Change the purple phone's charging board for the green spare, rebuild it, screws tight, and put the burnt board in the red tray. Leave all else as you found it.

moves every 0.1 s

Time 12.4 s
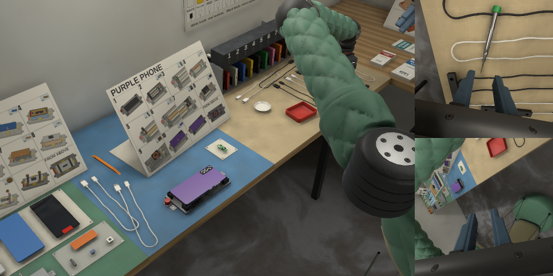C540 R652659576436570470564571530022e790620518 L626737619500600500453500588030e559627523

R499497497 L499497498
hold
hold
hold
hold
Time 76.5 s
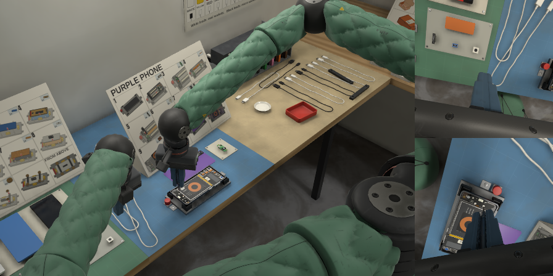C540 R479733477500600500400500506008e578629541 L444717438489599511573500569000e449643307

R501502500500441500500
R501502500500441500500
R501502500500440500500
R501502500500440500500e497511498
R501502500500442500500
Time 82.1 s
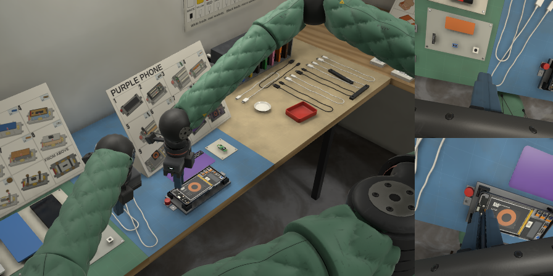C540 R479733477500600500516500599008e576621538 L444717438489599511573500569000e449643307

R502502501500440500500
R502502501500441500500e497516500
R502502501500441500500
R501502501500441500500
R501502501500441500500
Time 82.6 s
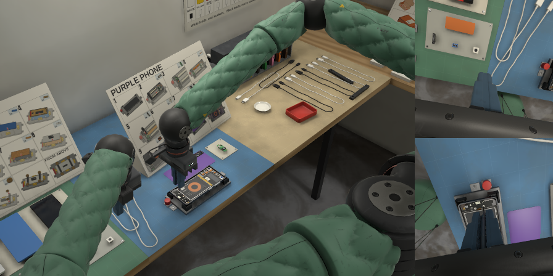C540 R479733477500600500422500563008e578626540 L444717437489599511573500569000e449643307

R501502501500442500500e496513498
R501502500500440500500
R501502500501440500500
R501502500501441500500
R501502500500440500500
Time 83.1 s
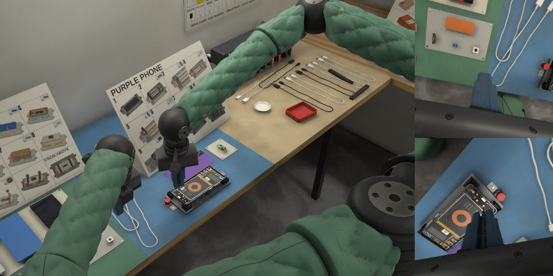C540 R479733477500600500406500466008e578629541 L443717437489599511573500569000e449643307

R501502500500440500500e496514498
R501502500500441500500
R501502500500441500500
R501502499500441500500
R502502499500441500500e496510497
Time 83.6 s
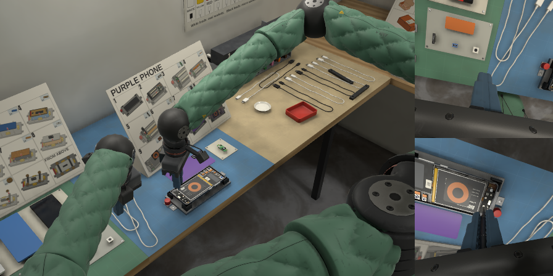C540 R479733477500600500482500402008e579633542 L444717438489599511573500569000e449643307

R502501499500446500500
R502500500500471500500
R502498500500502500500
R502497501500531500500
R502497501500549500500e494500495
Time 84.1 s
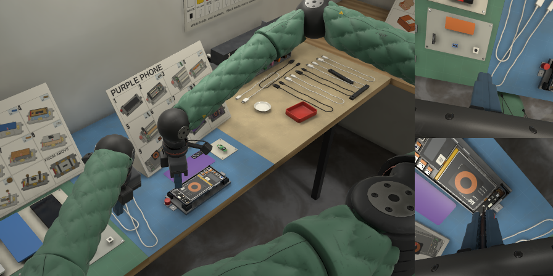C540 R479733477500600500509500400008e579633542 L443717438489599511573500569000e449643307

R502498501500556500500
R501498500500558501500
R502499500500559501500
R502498501500557500500e496499496
R502498501500558500500
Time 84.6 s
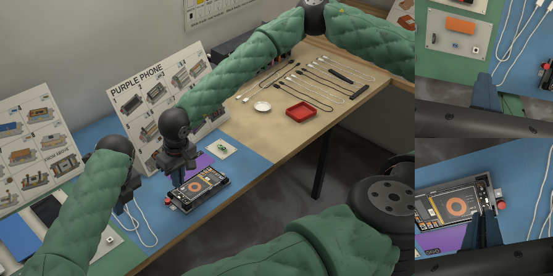C540 R479733477500600500420500440008e578630541 L444717438489599511573500569000e449643307

R502498500500559500500
R502498499500558501500
R503498500500559501500e494500495
R503498500500558500500
R502498499500557500500e494497494
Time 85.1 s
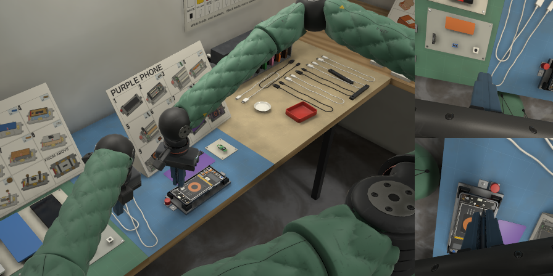C540 R479732478500600500408500539008e578627540 L444717438489599511573500569000e449643307

R502499499500558500500
R502499499500558501500
R502498499500559501500e494497494
R502498499500559500500
R502498499500558500500
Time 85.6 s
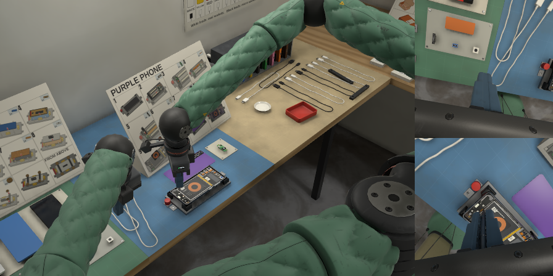C540 R480732477500600500487500599008e577622538 L444717438489599511573500569000e449643307

R501499499500558500500e492497492
R501498499500558501500
R501498499500559500500
R501499499500558500500e491495490
R501498499500559500500
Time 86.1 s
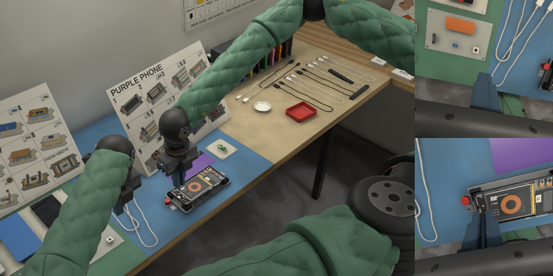C540 R479733477500600500580500561008e575617535 L444717438489599511573500569000e449643307

R501498499500557500500
R501498500500557500500
R500498500500559500500
R500499500500553501500
R501501499500528501500
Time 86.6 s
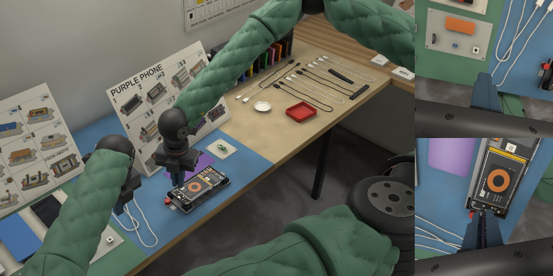C540 R479733477500600500594500465008e572610531 L443717438489599511573500569000e449643307

R502502500500498500500
R502502500500476500500e496516501
R502502501500466500500
R502502501500461500500
R502502501500460500500
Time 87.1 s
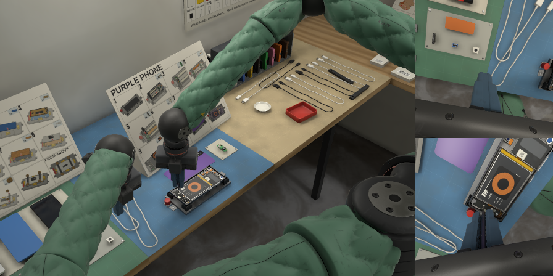C540 R479733476500600500600500499008e573613533 L444717437489599511573500569000e449643307

R502502500500460500500
R502502500500463500500
R502503500500475500500
hold
hold
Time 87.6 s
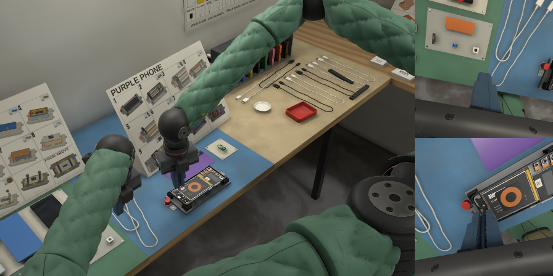C540 R479733477500600500589500546008e574616535 L444717438489599511573500569000e449643307

hold
R502502501500476500500e497512500
R503502501500453500500
R503502502500442500500
R503502502500441501500e500519504
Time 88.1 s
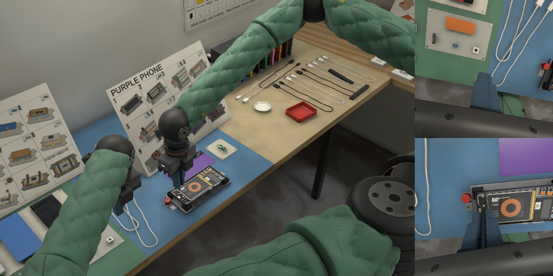C540 R479733477500600500554500584008e576619537 L443717437489599511573500569000e449643307

R502502502500441500500
R502502502501442500500
R502502501501442500500
R502502501500441500500e497516500
R502502501500441500500
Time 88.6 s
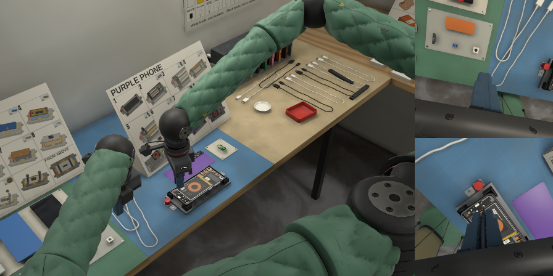C540 R479733477500600500455500589008e577624539 L444717437489599511573500569000e449643307

R501502501500441500500
R501502501500440500500
R501502501500440500500
R501502501500440500500e496513498
R501502501501442500500
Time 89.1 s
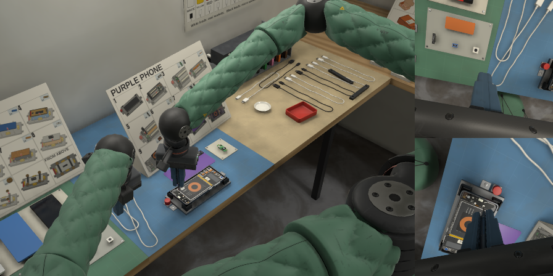C540 R479733477500600499400500506008e578628541 L444717438489599511573500569000e449643307

R501502500501442500500
R501502500501442500500
R501502500500440500500
R501502500500441500500e497511498
R502502500500442500500
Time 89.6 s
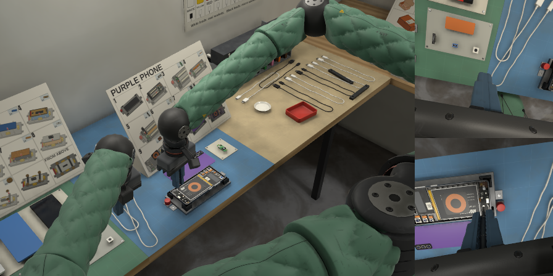C540 R479733477500600500445500417008e579631541 L444717438489599511573500569000e449643307

R502502500501442500500
R502502500501440500500
R502502500500445500500e494510496
R502500500500471500500
R502498500500502500500
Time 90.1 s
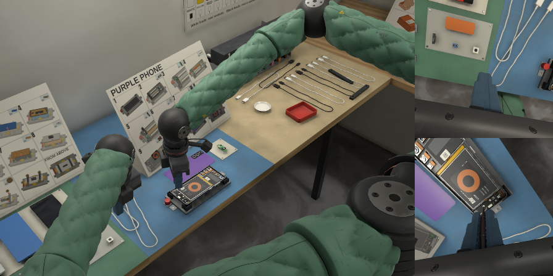C540 R479733477500600500528500404008e579632542 L443717438489599511573500569000e449643307

R501497500500531500500
R501497501500548500500
R502497501500557500500
R502498501500558500500e494502495
R502499501500559500500
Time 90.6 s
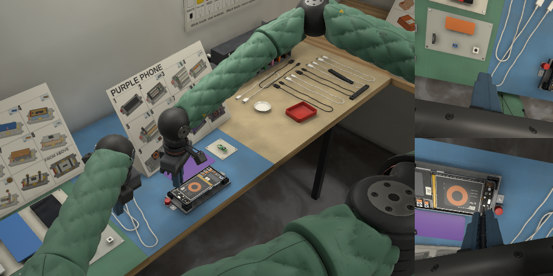C540 R479733477500600500451500413008e579631541 L444717438489599511573500569000e449643307

R502499500500558500500
R503499500500558500500e496499496
R503498500500558501500
R502498500500558501500
R502498500500558500500e493499494
